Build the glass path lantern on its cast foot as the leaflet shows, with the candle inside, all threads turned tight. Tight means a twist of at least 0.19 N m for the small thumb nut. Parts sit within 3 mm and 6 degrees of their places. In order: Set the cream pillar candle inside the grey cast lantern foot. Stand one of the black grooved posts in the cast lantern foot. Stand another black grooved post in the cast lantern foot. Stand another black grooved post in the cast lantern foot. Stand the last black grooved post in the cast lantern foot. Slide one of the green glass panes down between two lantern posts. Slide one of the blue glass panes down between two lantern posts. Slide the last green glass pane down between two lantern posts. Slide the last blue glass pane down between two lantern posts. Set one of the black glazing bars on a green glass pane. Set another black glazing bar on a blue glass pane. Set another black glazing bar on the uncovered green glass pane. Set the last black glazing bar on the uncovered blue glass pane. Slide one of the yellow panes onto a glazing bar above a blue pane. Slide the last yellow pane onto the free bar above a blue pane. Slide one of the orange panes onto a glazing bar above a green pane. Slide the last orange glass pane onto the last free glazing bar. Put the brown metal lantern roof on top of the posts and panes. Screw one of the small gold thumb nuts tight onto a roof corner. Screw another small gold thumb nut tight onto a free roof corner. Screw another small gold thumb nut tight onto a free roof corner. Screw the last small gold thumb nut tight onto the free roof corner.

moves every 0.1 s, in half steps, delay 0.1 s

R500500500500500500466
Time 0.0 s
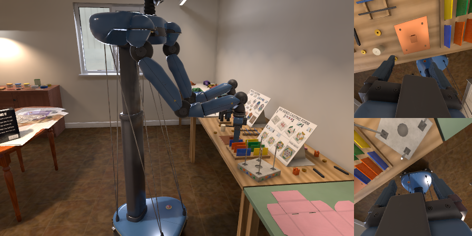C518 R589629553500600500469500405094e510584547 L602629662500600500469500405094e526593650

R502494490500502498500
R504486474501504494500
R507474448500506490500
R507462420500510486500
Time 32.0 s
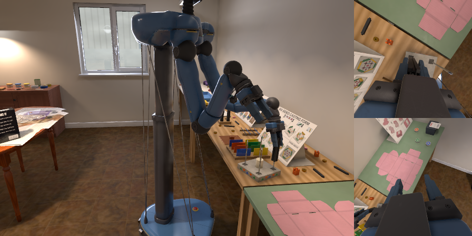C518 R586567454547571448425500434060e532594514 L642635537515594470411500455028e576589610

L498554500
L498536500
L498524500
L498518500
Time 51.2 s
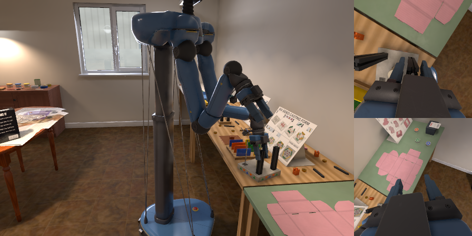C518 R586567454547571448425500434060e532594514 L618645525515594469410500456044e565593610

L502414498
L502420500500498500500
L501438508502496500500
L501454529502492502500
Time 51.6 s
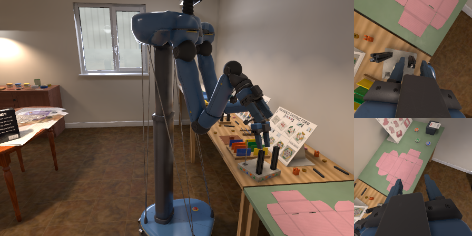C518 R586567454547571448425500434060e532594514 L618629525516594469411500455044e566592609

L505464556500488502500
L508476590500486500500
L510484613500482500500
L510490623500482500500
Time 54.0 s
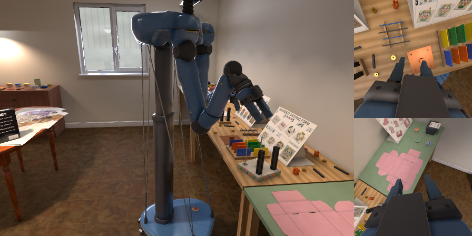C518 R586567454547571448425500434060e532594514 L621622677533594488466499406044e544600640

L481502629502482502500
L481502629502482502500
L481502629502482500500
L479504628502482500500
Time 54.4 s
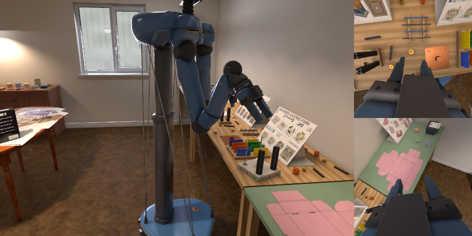C518 R586567454547571448425500434060e532594514 L617622708533594493481499402044e553599651

L479506628502482500500
L481508629502482500500
L481510627502480500500
L481518616502480500500
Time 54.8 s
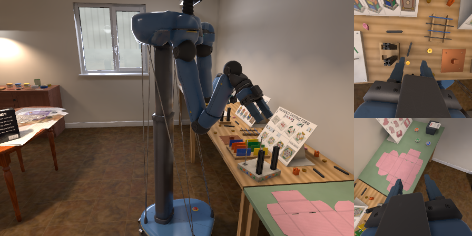C518 R586567454547571448425500434060e532594514 L612624736534594497494499400044e559595667

L484526601502482500500
L489534569502486500500
L494538538502492500500
L500538514502496500500
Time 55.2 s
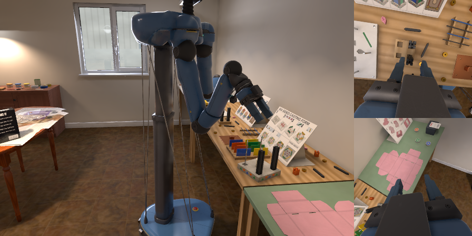C518 R586567454547571448425500434060e532594514 L609629754534594501506499400044e561590680

L501530504
L500518500
hold
hold
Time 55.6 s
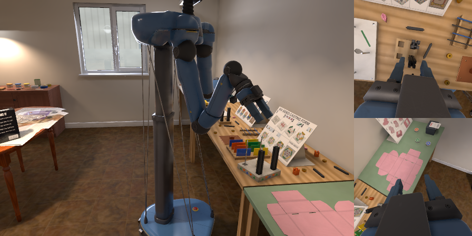C518 R586567454547571448425500434060e532594514 L609636755534594502507500400044e561590680

hold
hold
L500518500
L500538498
L500556498
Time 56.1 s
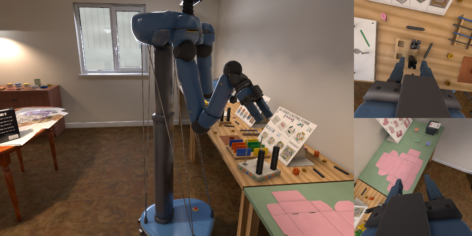C518 R586567454547571448425500434060e532594514 L609639755534594503507500400044e560590680

L500564500
L500554500
L500536500500500500500
L500518500
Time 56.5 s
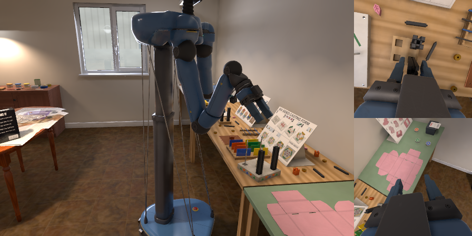C518 R586567454547571448425500434060e532594514 L609651755534594502507500400044e560590679

hold
hold
L500500500500500500468
hold
hold
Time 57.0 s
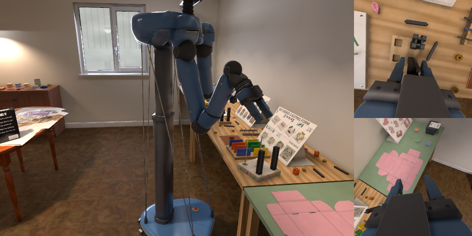C518 R586567454547571448425500434060e532594514 L609653755534594502507500400044e561590680

hold
hold
hold
hold
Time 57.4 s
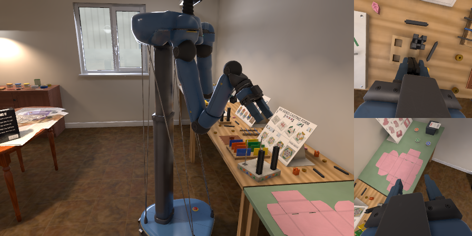C518 R586567454547571448425500434060e532594514 L609653755534594502507500400028e561590680

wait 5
L500482500
L500460500
L498432500
L500408500
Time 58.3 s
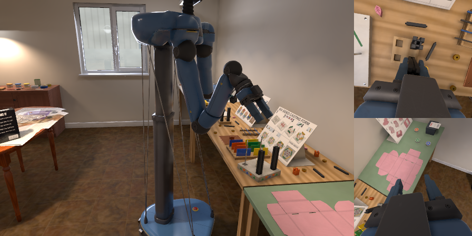C518 R586567454547571448425500434060e532594514 L609647755534594502507500400028e560590679

L506390503
L512380502500502498500
L526380490500504498500
L542390476502506498500
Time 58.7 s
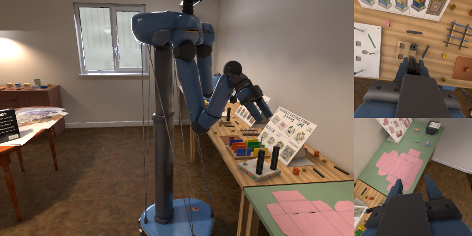C518 R586567454547571448425500434060e532594514 L611622755535594503507501400028e562589682

L559408459504510499500
L572426441504514499500
L581448426502516500500
L586466419502516498500
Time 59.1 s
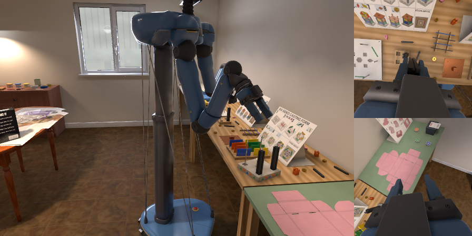C518 R586567454547571447425500434060e532594514 L623604747535593503500503400028e568587682

L585478413503518496500
L582486408503518496500
L579488401502518498500
L576488395503518496500
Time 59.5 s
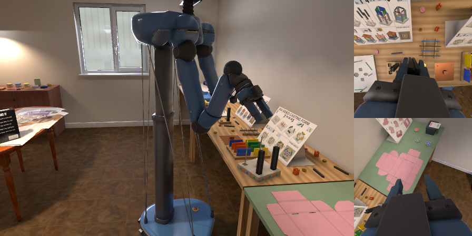C518 R586567454547571448425500434060e532594514 L644599724537593500485506401028e576587676

L569486390503520496500
L561486384503520496500
L556486381503520494500
L548486378501520494500
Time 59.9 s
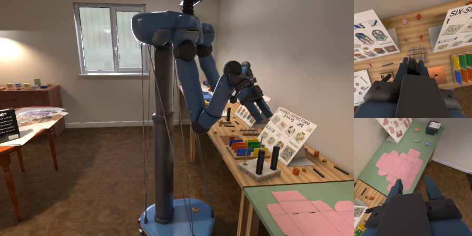C518 R586567454547571448425500434060e532594514 L659596699539592497471509405028e582588666

L540484377501518496500
L532484376501518496500
L524486374499520494500
L516486375499520494500
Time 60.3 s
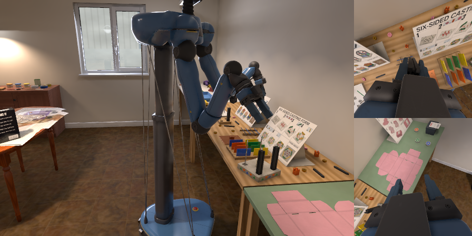C518 R586567454547571448425500434060e532594514 L668593671541591492458512410028e585590656

L508484374499518494500
L502484375499518494500
L494484373499520496500
L486484372497520495500
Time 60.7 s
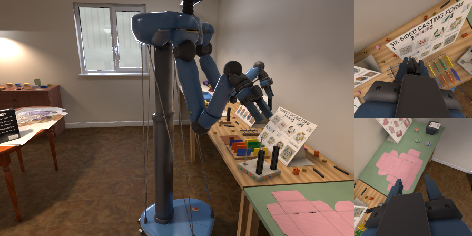C518 R586567454547571448425500434060e532594514 L669590643544589486446514417028e585591646

L478484373497520493500
L470484374497520493500
L462482374495522495500
L453482377495522495500
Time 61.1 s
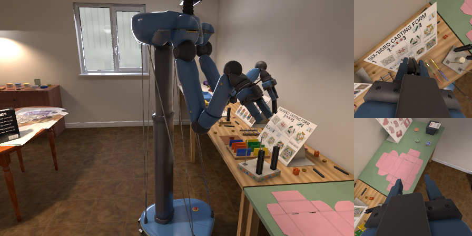C518 R586567454547571448425500434060e532594514 L664586614545587478434515426028e582592636

L446484382495520495500
L440484385495520495500
L433484392494522497500
L427486399494520497500
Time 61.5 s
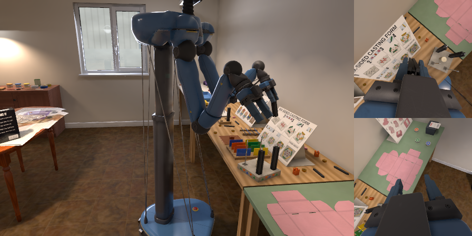C518 R586567454547571448425500434060e532594514 L651583588544584468424516437028e577593628

L424498407496520499500
L425514415497520504500
L436536435501516508500
L449556455506512511500
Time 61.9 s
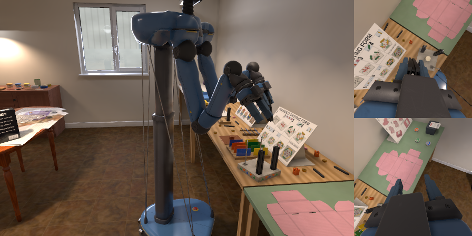C518 R586567454547571448425500434060e532594514 L634584567538584460415514449028e571595622

L463574476510510514500
L477582490512506512500
L490564498509502508500
L496538501
